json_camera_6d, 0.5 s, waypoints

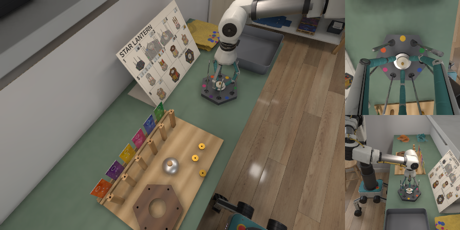R 220 -147 845, 8 52 85, 37 78 -51, 45, tips 0 -28 199, 24 14 199, -27 16 200. Base. Camera 706, -8 -52 -85
{"arm": {"position": [0.220, -0.147, 0.845], "rotation": [0.927, -0.353, 0.126, 0.365, 0.776, -0.514], "gripper": 0.045, "thumb": [0.000, -0.028, 0.199], "index": [0.024, 0.014, 0.199], "middle": [-0.027, 0.016, 0.200]}, "base": [0.000, 0.000, 0.000]}

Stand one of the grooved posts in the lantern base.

{"arm": {"position": [0.201, -0.208, 0.731], "rotation": [0.921, -0.365, 0.137, 0.382, 0.772, -0.508], "gripper": 0.045, "thumb": [0.000, -0.030, 0.200], "index": [0.025, 0.014, 0.199], "middle": [-0.026, 0.015, 0.200]}, "base": [0.000, 0.000, 0.000]}
